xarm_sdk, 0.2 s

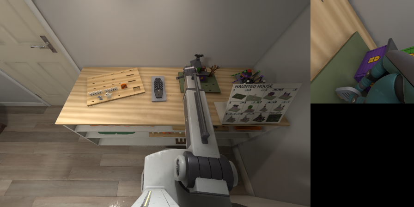R 713 -107 71, -7 -32 -95, 100 -4 -6, 0, tips 21 38 123, 21 54 121, 5 29 74, -8 26 70, -18 29 63. Base. Head 0 57. Camera 24 171 799, 54 0 -84, 0 -100 0
arm.set_servo_cartesian([712.5, -107.1, 71.2, -176.2, 18.7, 89.0])
arm.set_gripper_position(0)
arm.move_thumb(20.9, 38.1, 122.5)
arm.move_index(21.4, 54.1, 120.9)
arm.move_middle(5.1, 28.9, 73.9)
arm.move_ring(-8.0, 25.9, 70.0)
arm.move_little(-17.7, 28.7, 63.4)
base.move(0.0, 0.0, 0.0)
head.move(0.0, 57.3)

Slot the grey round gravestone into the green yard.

arm.set_servo_cartesian([712.1, -107.7, 65.2, -176.2, 18.7, 89.0])
arm.move_thumb(22.1, 49.6, 117.9)
arm.move_index(20.6, 45.5, 118.0)
arm.move_ring(-8.4, 25.6, 68.5)
arm.move_little(-16.5, 28.8, 65.2)
base.move(0.0, -0.1, 0.0)
